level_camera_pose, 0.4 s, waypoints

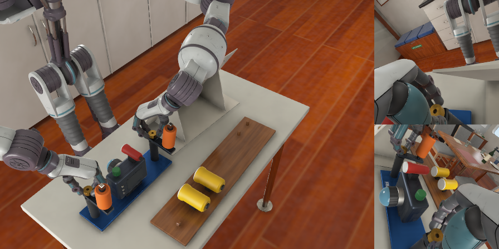R -306 925 667, -1 100 0, 99 1 15, 19, tips 20 38 153, 34 77 154, 8 77 153. L -123 925 908, 0 100 0, 100 0 -10, 19, tips 23 -38 153, 33 -77 153, 9 -79 154. Base. Camera 1080, 0 70 71, 100 0 0
R423731417499600500599501515019t500500500i500500500m500500500 L469731477500600500600500490019t500500500i500500500m500500500 B500500500

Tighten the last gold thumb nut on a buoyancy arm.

R424731417500600500598500519021t500499500i501501500m500501500 L469731477500600500600500492021t500501500i500499500m500499500
